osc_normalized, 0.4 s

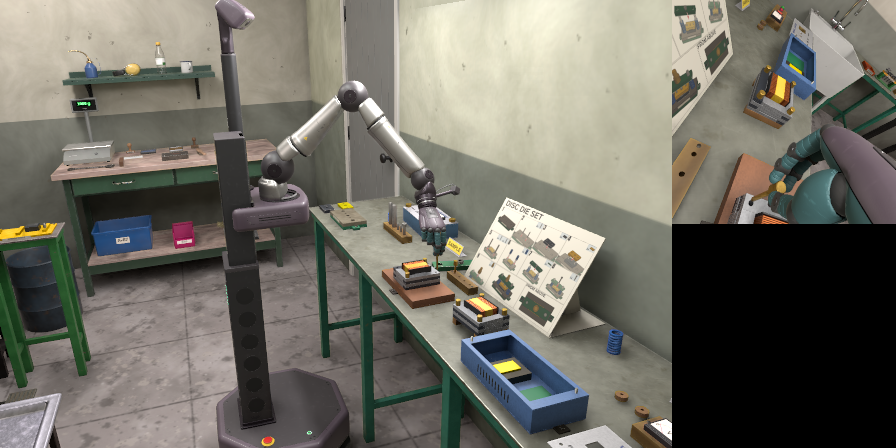R 499 -346 992, -1 -3 -100, -13 -99 3, 5, tips 15 37 124, 24 57 125, 6 57 126, -10 43 56, -22 42 51. Base. Camera -168 -1754 1625, 22 92 -33, 97 -25 -4

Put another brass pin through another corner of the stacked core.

[-0.014, -0.002, -0.004, 0.000, 0.000, 0.000, 1.00, 0.000, 0.000, 0.000, 0.000, 0.000, 0.000, 0.000, 0.000, 0.000, 0.000, 0.000, 0.000, 0.000, 0.000, 0.000, 0.000, 0.000, 0.000]
